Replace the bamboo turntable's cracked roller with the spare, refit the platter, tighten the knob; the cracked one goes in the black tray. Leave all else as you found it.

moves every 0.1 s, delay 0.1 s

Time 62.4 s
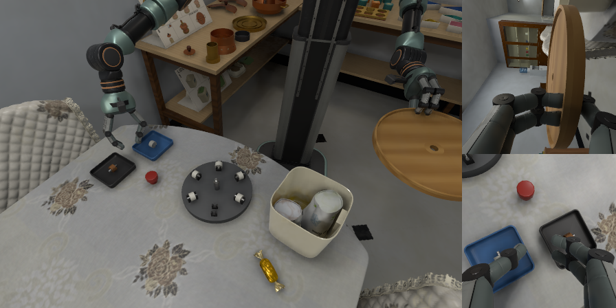C548 R427631386519591464434484426034t500474645i512525646m488525646e459554471 L620597373481503402500600503008t500545646i512520617m488520617e649551494

R524504524500461499500
R518507517500468499500
R510505508500482499500
R504502503500494500500
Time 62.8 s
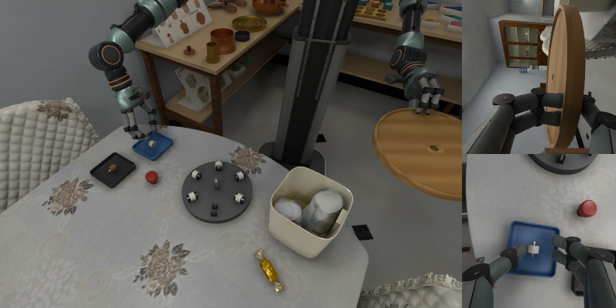C548 R435634394533591475471484405034t500474645i512525646m488525646e459555470 L620597373481503402500600503008t500545646i512520617m488520617e649551494

R501499501500499500500
hold
R500501501
R499513500
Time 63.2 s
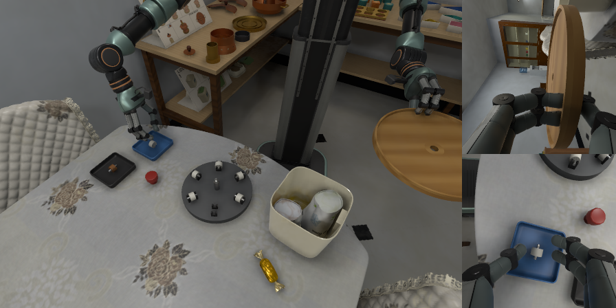C548 R435634394534591476474484405034t500474645i512525646m488525646e459555469 L620597373481504402500600504008t500545646i512520617m488520617e649551494

R498524499
R500524499
R501518500
R501509501
